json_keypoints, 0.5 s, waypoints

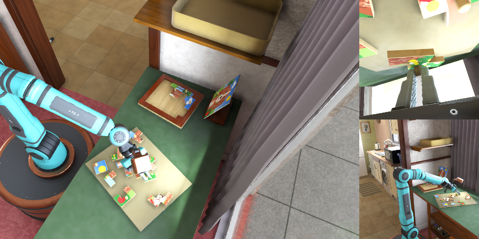R 672 -174 78, 59 -48 -65, 63 78 -1, 10. Camera 783 -594 1239, 0 54 -84, 99 13 8
{"arm": {"points": [600.8, -116.6, 156.0, 662.3, -185.9, 78.4, 680.9, -162.9, 78.2]}}

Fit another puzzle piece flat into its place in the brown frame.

{"arm": {"points": [583.0, -10.3, 170.9, 674.0, -26.2, 93.6, 675.2, -6.3, 93.5]}}
